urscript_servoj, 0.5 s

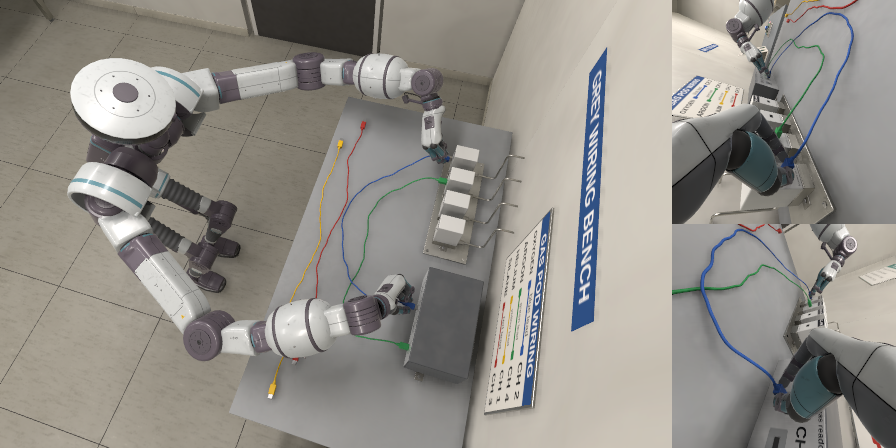R joints 106 34 -47 70 86 -67 -78, 1000 -207 64, 58 1 -81, 2 100 3, 3, tips 22 40 153, 24 72 155, 9 56 79. L joints 112 42 -54 61 102 -67 -91, 1005 323 86, 58 -5 -81, -1 100 -7, 1, tips 22 -44 153, 24 -75 154, 9 -56 79. Torso joints 276. Base. Camera 927 -596 1321, -15 41 -90, 96 29 -2
servoj([1.8516, 0.6009, -0.8126, 1.2147, 1.4969, -1.1669, -1.3609]) # right
rq_move(248) # right
set_thumb([0.022, 0.040, 0.153]) # right
set_index([0.024, 0.072, 0.155]) # right
set_middle([0.009, 0.056, 0.079]) # right
servoj([1.9577, 0.7272, -0.9349, 1.0612, 1.7737, -1.1771, -1.5796]) # left
rq_move(252) # left
set_thumb([0.022, -0.044, 0.153]) # left
set_index([0.024, -0.075, 0.154]) # left
set_middle([0.009, -0.056, 0.079]) # left
set_torso([0.276])
set_base([0.000, 0.000, 0.0000])

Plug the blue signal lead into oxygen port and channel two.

servoj([1.8671, 0.5730, -0.8180, 1.1559, 1.4947, -1.1735, -1.4038]) # right
rq_move(255) # right
set_thumb([0.024, 0.062, 0.146]) # right
set_index([0.028, 0.050, 0.146]) # right
servoj([1.9717, 0.6928, -0.9358, 0.9944, 1.7696, -1.1950, -1.6315]) # left
rq_move(254) # left
set_thumb([0.024, -0.064, 0.145]) # left
set_index([0.028, -0.054, 0.146]) # left
